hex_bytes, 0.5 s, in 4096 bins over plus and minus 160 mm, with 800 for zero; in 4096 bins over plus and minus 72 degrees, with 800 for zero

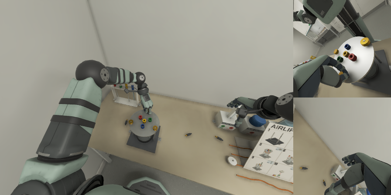R 350 356 239, 0 100 1, 27 -1 96, 81, tips 13 -10 103, 18 89 104, 3 90 105, -11 90 102. L -5 524 376, -1 100 -1, -50 0 87, 1, tips 15 -33 102, 17 -39 99, 6 -56 105, -8 -36 47. Base. Camera 717, 0 73 68, 100 0 0

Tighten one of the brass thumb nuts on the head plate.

7E27FF8078008008000008008008008008008008008008008008008007F07ED7FD800800800FEE7F782E8337FE80080780481D7FE8008008007FD7FC7FD
